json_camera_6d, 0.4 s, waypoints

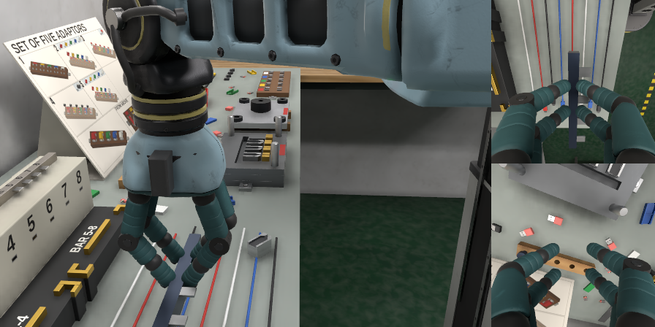R -121 -107 933, -5 92 38, 25 38 -89, 31, tips 19 -24 131, 19 24 131, -19 24 131, -19 -24 131. L -58 91 450, 2 92 39, 99 2 -10, 5, tips 19 11 130, 19 -10 130, -19 -10 130, -19 11 130. Base. Camera 392, -2 -92 -39
{"right": {"position": [-0.121, -0.107, 0.933], "rotation": [0.967, -0.047, 0.252, 0.250, 0.382, -0.889], "gripper": 0.031, "thumb": [0.019, -0.024, 0.131], "index": [0.019, 0.024, 0.131], "middle": [-0.019, 0.024, 0.131], "ring": [-0.019, -0.024, 0.131]}, "left": {"position": [-0.058, 0.091, 0.450], "rotation": [0.104, -0.386, 0.916, 0.994, 0.024, -0.102], "gripper": 0.005, "thumb": [0.019, 0.011, 0.130], "index": [0.019, -0.010, 0.130], "middle": [-0.019, -0.010, 0.130], "ring": [-0.019, 0.011, 0.130]}, "base": [0.000, 0.000, 0.000]}

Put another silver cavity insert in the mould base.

{"right": {"position": [-0.060, -0.048, 0.792], "rotation": [0.874, -0.173, 0.454, 0.486, 0.339, -0.805], "gripper": 0.031, "thumb": [0.019, -0.024, 0.131], "index": [0.019, 0.024, 0.131], "middle": [-0.019, 0.024, 0.131], "ring": [-0.019, -0.024, 0.131]}, "left": {"position": [-0.058, 0.090, 0.449], "rotation": [0.104, -0.386, 0.917, 0.994, 0.024, -0.102], "gripper": 0.000, "thumb": [0.019, -0.012, 0.118], "index": [0.018, 0.027, 0.103], "middle": [-0.018, 0.028, 0.100], "ring": [-0.018, -0.027, 0.100]}, "base": [0.000, 0.000, 0.000]}
